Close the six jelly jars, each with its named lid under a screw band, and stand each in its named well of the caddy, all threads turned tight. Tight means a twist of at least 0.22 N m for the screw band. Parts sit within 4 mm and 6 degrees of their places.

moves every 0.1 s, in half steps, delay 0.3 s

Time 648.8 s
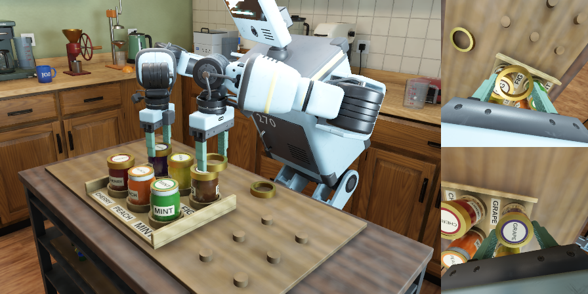C522 R456606498500600500558500581070e452550574 L496594449500600500443500418070e570555436

R499518497500528500500
hold
hold
hold
hold
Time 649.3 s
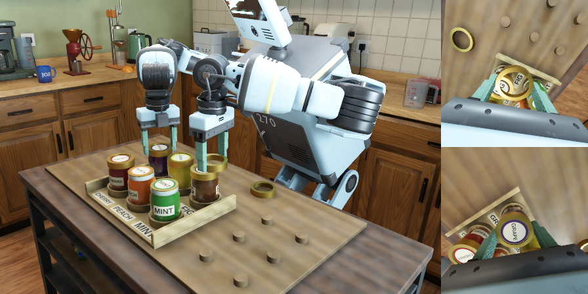C522 R456606497500600500590500543070e453548574 L496594449500600500443500418070e570555436

hold
L495502497
hold
hold
hold
R498502499500500500500
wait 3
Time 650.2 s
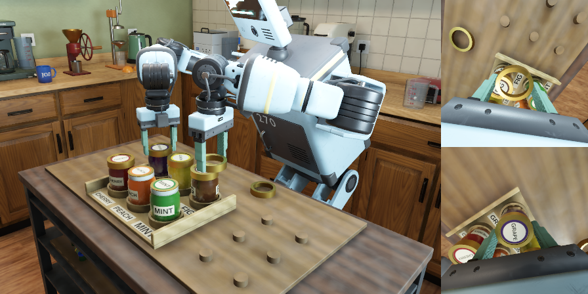C522 R456606497500600500590500543070e453548574 L495594449500600500443500418070e569555436

R500500500500500500500
hold
hold
hold
R500500500500500500516
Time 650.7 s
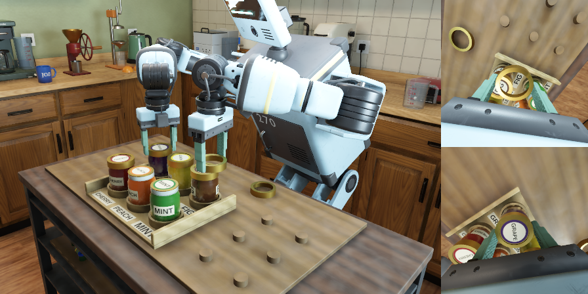C522 R456606497500600500590500543070e453548574 L495594448500600500443500418070e569555436

hold
hold
hold
R500496500 L497500498500498500500
R498484499500504500500 L477500492500492500500
R496466499 L455500485498482499500
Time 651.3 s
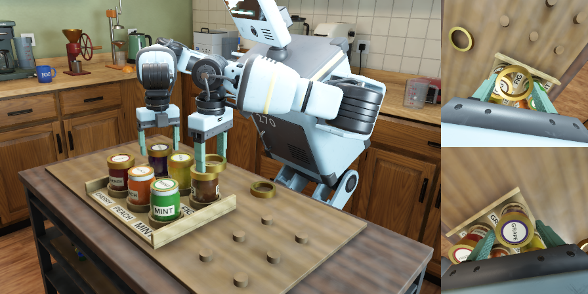C522 R456606497500600500590500543086e453548574 L495594448500600500444500417070e569555437

R486446510 L432500480498472499500
R473438527500500500497 L418500475499466502500
R452454552 L419500474499464502500
R434476569 L425500475497466501500
R423488578 L443500482497472501500
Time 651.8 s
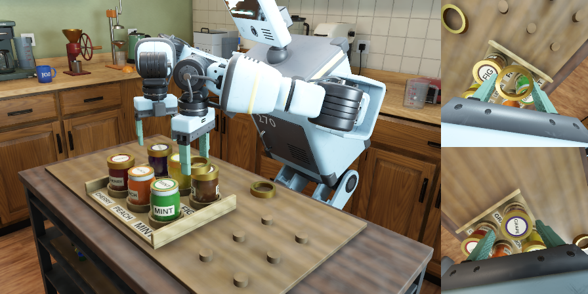C522 R453595500500600500591500541084e453543577 L481594444501600501461501408070e556555442

R421490580 L463498488499480502500
R430490574 L483498494499490502500
R440492563
R454496549
R469498532
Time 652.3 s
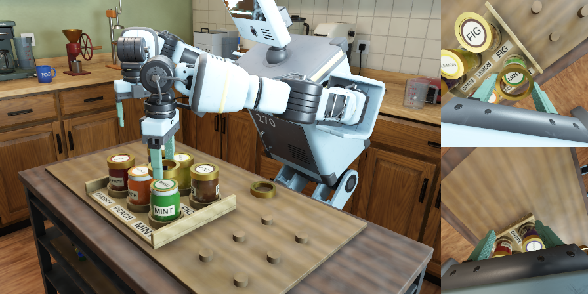C522 R431590522500600500591500541083e445543596 L468594440500600500483500401070e542555451

R485498516
hold
hold
hold
hold
